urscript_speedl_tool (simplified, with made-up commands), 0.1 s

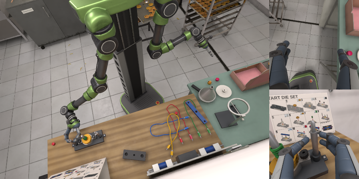R -562 1093 230, 2 8 -100, -100 2 -2, 27, tips 0 -22 145, 12 22 147, -12 22 146. L 526 1072 976, 54 82 19, 32 0 -95, 126, tips 0 75 145, 12 -74 147, -12 -74 147. Base. Camera 2047, -9 87 49, 99 10 0

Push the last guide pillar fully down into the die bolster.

right: speedl(in_tool([0.127, 0.008, -0.035, -0.05, -0.67, -0.17]), a=5)
right: rq_move(200)
right: set_thumb([0.000, -0.010, -0.001])
right: set_index([0.000, 0.000, 0.000])
right: set_middle([0.000, 0.000, 0.000])
left: speedl(in_tool([0.000, 0.000, 0.000, 0.00, 0.00, 0.00]), a=5)
left: rq_move(0)
left: set_thumb([0.000, 0.000, 0.000])
left: set_index([0.000, 0.000, 0.000])
left: set_middle([0.000, 0.000, 0.000])
set_base([0.000, 0.000, 0.00])
